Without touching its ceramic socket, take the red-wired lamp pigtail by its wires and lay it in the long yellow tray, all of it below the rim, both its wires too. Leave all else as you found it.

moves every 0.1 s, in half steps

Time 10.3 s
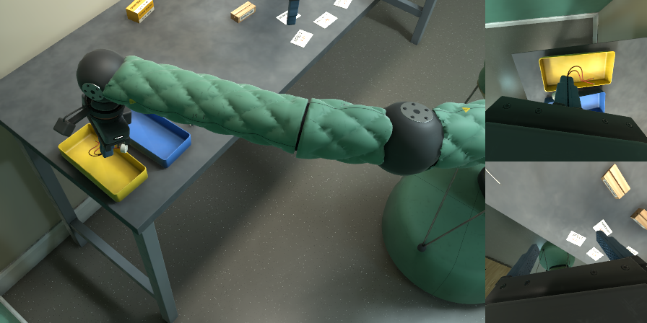C556 R528699496500600500479500598110e580660610 L435708390482598499446491584001e570657365

hold
hold
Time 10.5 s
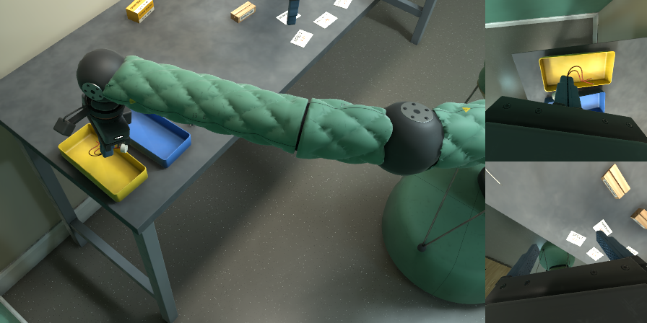C556 R528699496500600500479500598110e580660610 L435708390482598499446491584001e570657365

L504520500502500500500
L504544500502500498500
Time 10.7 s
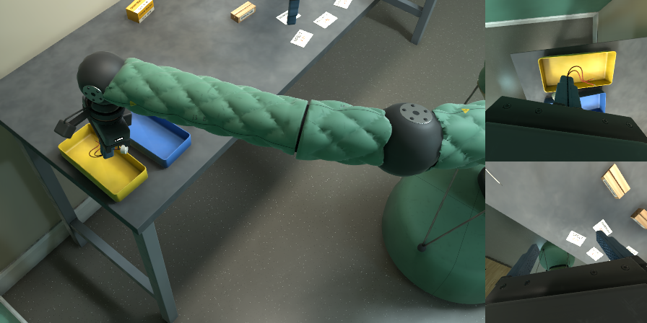C556 R528699496500600500479500598110e580660610 L435711390483598499446491584001e570658365

L506564498
L508568498
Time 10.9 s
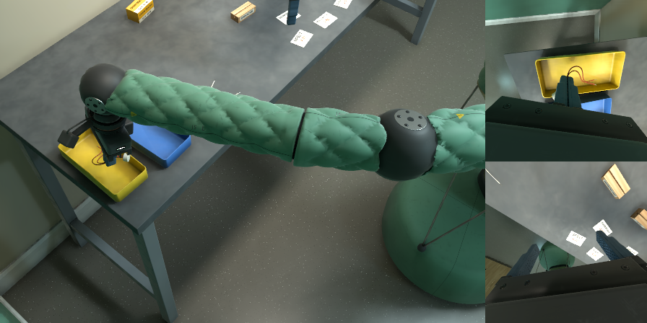C556 R527699496500600500479500598110e580660610 L435718390483599499446491584001e570662365

L510558496
L510548498502500498500
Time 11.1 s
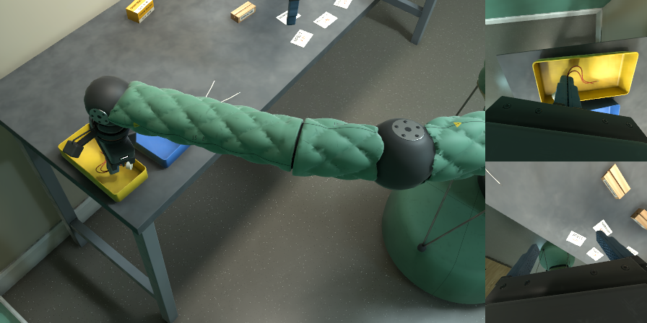C556 R527699496500600500479500598110e580660610 L435724389484599500446491584001e570665363

L508534496e492530540
L508522496e488526539
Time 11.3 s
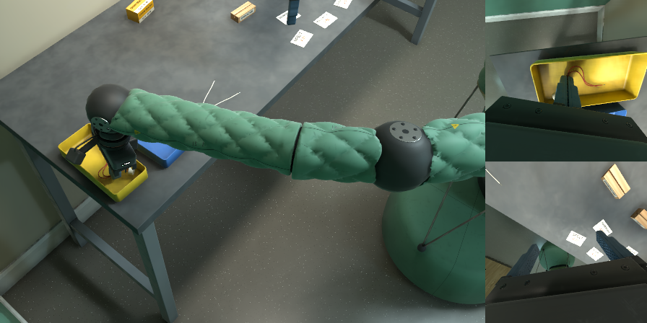C556 R528699496500600500479500598110e580660610 L436728389484599500446491584001e570667364

L506508498e490522539
Le492526538
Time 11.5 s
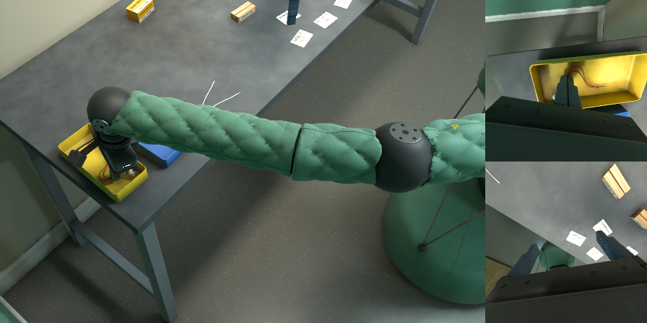C556 R528699496500600500479500598110e580660610 L436729389484599500446491584001e570668363

L506496498
hold
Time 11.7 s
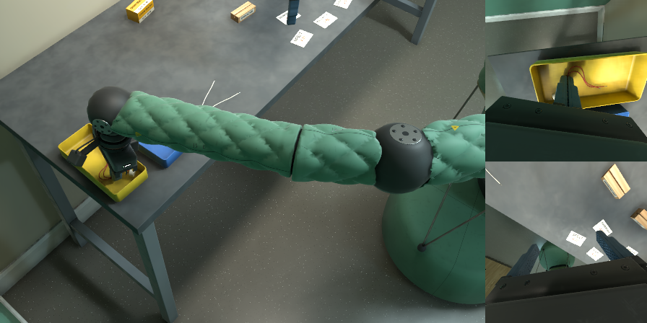C556 R528699496500600500479500598110e580660610 L436729389484599500446491584001e570668363

hold
hold
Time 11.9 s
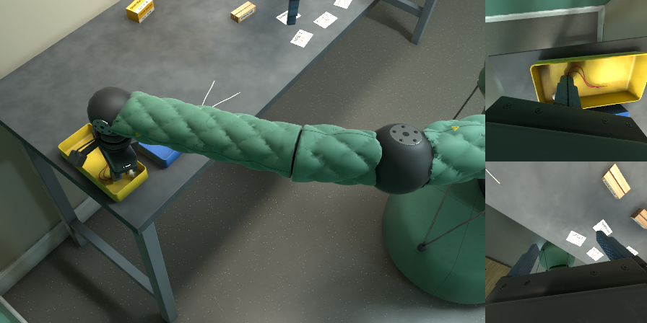C556 R528699496500600500479500598110e580660610 L436729389484599500446491584001e570668363

L504496500500500500514
hold
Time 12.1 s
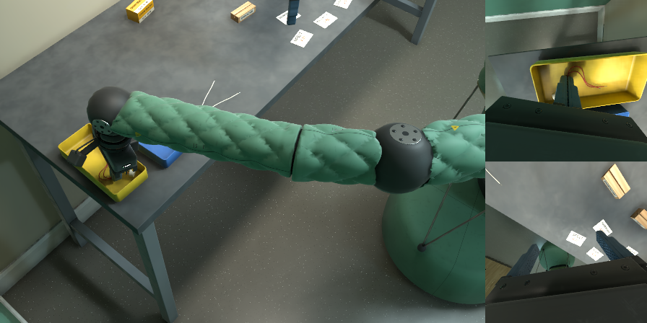C556 R528699496500600500479500598110e580660610 L436729389485599500446491584005e570668363

hold
hold
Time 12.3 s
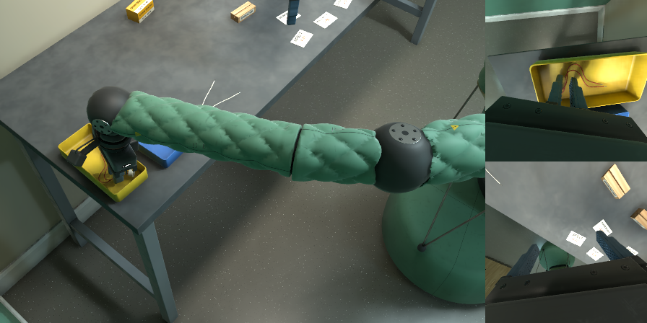C556 R528699496500600500479500598110e580660610 L436729389485599500446491584014e570668363

L506492498
L506472498
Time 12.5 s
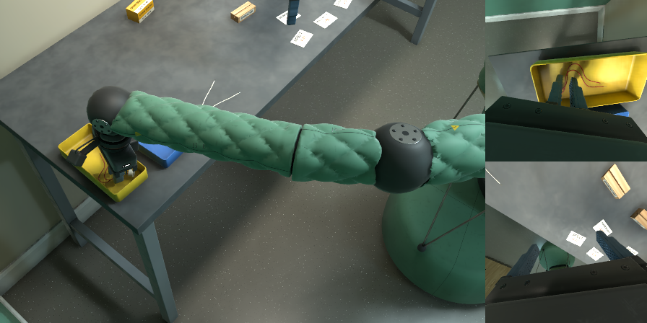C556 R528699496500600500479500598110e580660610 L436728389485599500446491584014e570668363

L506448498
L506424500
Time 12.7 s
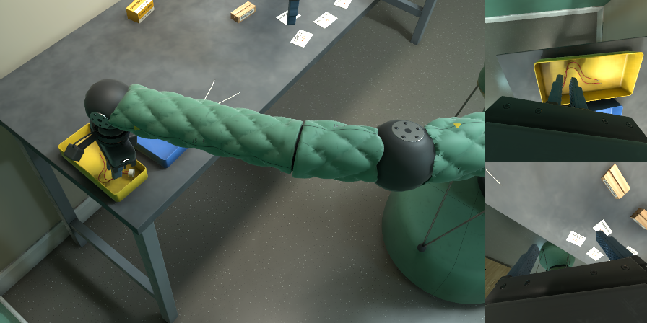C556 R528699496500600500479500598110e580660610 L436722389485599500446491584014e570666363

L510410500
L514406499e498468534
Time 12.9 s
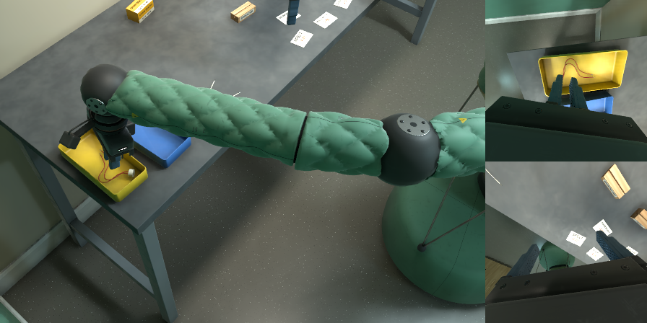C556 R528699496500600500479500598110e580660610 L437713389484599500446491584014e570662363

L520412497500498500500e499466524
L524424497e505470512
